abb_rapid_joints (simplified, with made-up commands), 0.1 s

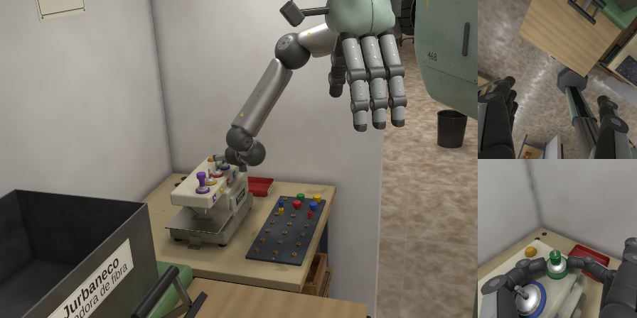R joints 70 41 -127 65 -78 -58 -48, 506 -638 199, 18 -92 -35, -98 -19 0, 29, tips 0 -25 129, 23 101 131, 0 21 131, -23 100 131. L joints -17 140 38 113 -78 47 -128, 442 301 624, 0 0 -100, 0 -100 0, 126, tips 0 76 145, 23 -74 147, 0 -74 147, -23 -74 147. Torso joints 923. Base. Camera 678 895 803, -12 -92 -37, -99 16 -7
T_ROB_R: MoveAbsJ [70.5,40.9,-127.1,65.5,-77.5,-57.9,-48.1], v10, fine, tool0;
T_ROB_R: g_MoveTo 28.8;
T_ROB_R: Set_thumb [0.0,-25.4,129.2];
T_ROB_R: Set_index [23.0,100.7,130.8];
T_ROB_R: Set_middle [0.0,21.2,131.1];
T_ROB_R: Set_ring [-23.0,100.0,131.1];
T_ROB_L: MoveAbsJ [-17.1,139.6,38.4,112.6,-78.3,47.0,-127.6], v10, fine, tool0;
T_ROB_L: g_MoveTo 126.1;
T_ROB_L: Set_thumb [0.0,75.7,144.9];
T_ROB_L: Set_index [23.0,-74.1,146.5];
T_ROB_L: Set_middle [0.0,-74.1,146.5];
T_ROB_L: Set_ring [-23.0,-74.1,146.5];
Set_torso [923.2];
Set_base [0.0,0.0,0.0];

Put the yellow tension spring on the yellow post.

T_ROB_R: MoveAbsJ [72.6,42.6,-126.5,68.7,-80.6,-58.6,-46.6], v150, fine, tool0;
T_ROB_R: g_MoveTo 26.8;
T_ROB_R: Set_thumb [0.0,-23.1,129.3];
T_ROB_R: Set_index [23.0,101.6,130.0];
T_ROB_R: Set_middle [0.0,20.6,131.0];
T_ROB_R: Set_ring [-23.0,102.5,129.2];
T_ROB_L: MoveAbsJ [-17.0,139.6,38.4,112.6,-78.3,47.0,-127.5], v10, fine, tool0;
Set_base [0.0,0.1,0.0];
